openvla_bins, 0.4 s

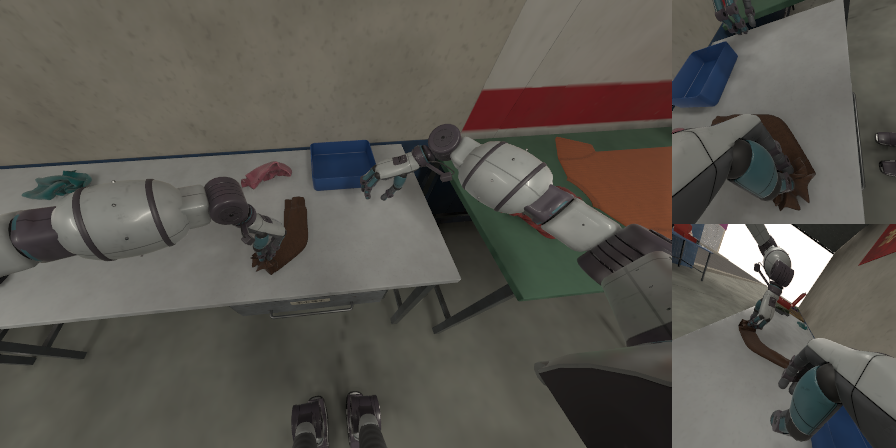R 139 -101 765, -25 57 78, -97 -15 -20, 37, tips 22 29 153, 30 86 155, 6 87 154. L -220 96 706, -29 76 58, -67 27 -69, 0, tips 22 -45 154, 30 -65 155, 7 -61 154. Base. Head -6 54. Camera 1485, 0 -58 -81

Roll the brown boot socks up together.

128 128 128 128 128 128 79 128 128 128 128 128 128 128 128 128 134 124 133 105 108 142 0 128 128 128 128 128 128 128 128 128 128 128 128 128 128
